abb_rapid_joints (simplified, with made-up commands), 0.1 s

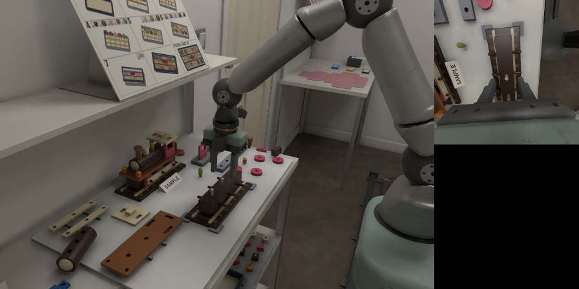R joints -5 27 3 108 -2 45 100, 520 67 115, 0 0 -100, -100 0 0, 48. Torso joints 513. Base. Camera 166 835 591, 40 -81 -43, -89 -46 4
MoveAbsJ [-5.1,26.6,3.4,108.5,-2.1,45.2,99.7], v10, fine, tool0;
g_MoveTo 48.2;
Set_torso [512.7];
Set_base [0.0,0.0,0.0];

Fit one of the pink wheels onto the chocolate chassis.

MoveAbsJ [-5.0,26.6,3.4,108.5,-2.1,45.1,99.6], v150, fine, tool0;
Set_base [0.0,-27.7,0.0];
